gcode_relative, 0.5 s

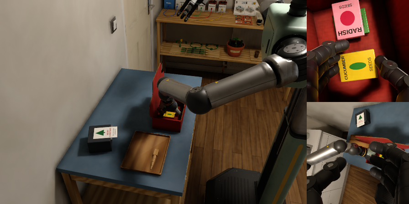R 511 -156 536, 45 63 -63, 29 -77 -56, 35, tips 0 -27 145, 23 26 146, 0 26 146, -23 26 146. L 536 6 44, -3 -47 -88, -95 28 -12, 53, tips 0 35 145, 23 -21 145, 0 -35 147, -23 -35 147. Base. Camera 363 1121 977, 19 -77 -61, -97 -23 -1

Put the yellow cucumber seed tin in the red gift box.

T1 G91 G1 X10.2 Y-0.3 Z-11.6 A8.3 B14.5 C-9.6 S35.7
T2 G91 G1 X0.9 Y-0.6 Z2.6 A0.0 B0.0 C0.0 S57.3
T2 M100 (thumb) 0.0 14.0 2.2
T2 M100 (index) 0.0 -1.5 0.1
T2 M100 (middle) 0.0 -11.5 1.6
T2 M100 (ring) 0.0 -14.6 2.1
